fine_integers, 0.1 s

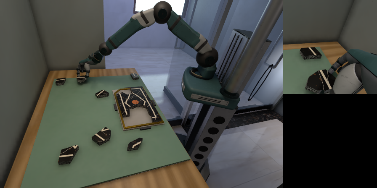R 763 141 49, 13 38 -92, 94 -33 0, 29, tips 15 17 124, 15 77 125, 7 45 63. Base. Camera 261 866 515, 13 -82 -56, -97 -23 11
76281,14100,4895,-23330,-16601,-4816,2877,1483,1707,12430,1499,7703,12510,658,4466,6297,0,0,0

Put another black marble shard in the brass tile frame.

74882,14997,7569,-22813,-18115,-3437,1339,1592,2826,12260,1611,6578,12351,660,4473,6296,1,0,2
